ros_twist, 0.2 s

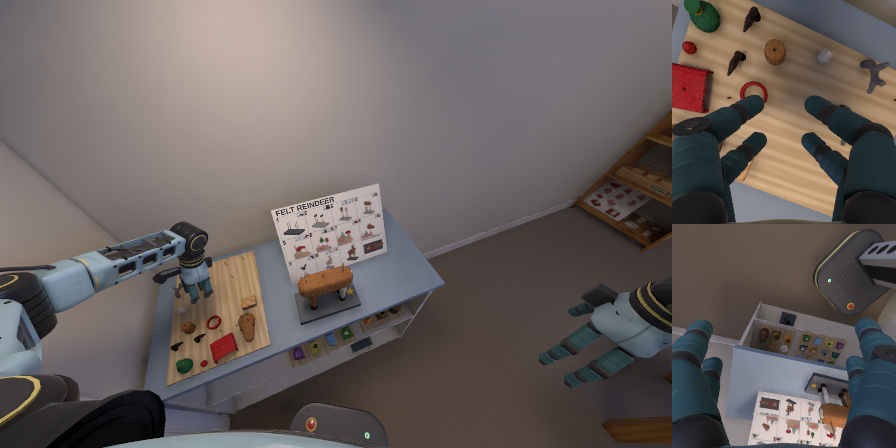R 302 -380 377, 0 1 -100, -71 71 1, 112, tips 19 -66 131, 19 66 131, -19 66 131, -19 -66 131. L 385 487 142, -25 21 -95, 60 80 1, 32, tips 19 24 131, 19 -24 131, -19 -24 131, -19 24 131. Base. Camera 131 12 799, 67 10 -73, 14 -99 0

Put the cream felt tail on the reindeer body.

right_twist: {linear: {x: 0.000, y: 0.000, z: 0.000}, angular: {x: 0.00, y: 0.00, z: 0.00}}
right_gripper: {position: 0.112}
right_thumb: {thumb_x: 0.000, thumb_y: 0.000, thumb_z: 0.000}
right_index: {index_x: 0.000, index_y: 0.000, index_z: 0.000}
right_middle: {middle_x: 0.000, middle_y: 0.000, middle_z: 0.000}
right_ring: {ring_x: 0.000, ring_y: 0.000, ring_z: 0.000}
left_twist: {linear: {x: -0.045, y: 0.196, z: -0.098}, angular: {x: 0.13, y: 0.14, z: -1.34}}
left_gripper: {position: 0.032}
left_thumb: {thumb_x: 0.000, thumb_y: 0.000, thumb_z: 0.000}
left_index: {index_x: 0.000, index_y: 0.000, index_z: 0.000}
left_middle: {middle_x: 0.000, middle_y: 0.000, middle_z: 0.000}
left_ring: {ring_x: 0.000, ring_y: 0.000, ring_z: 0.000}
cmd_vel: {linear: {x: 0.000, y: 0.000}, angular: {z: 0.00}}
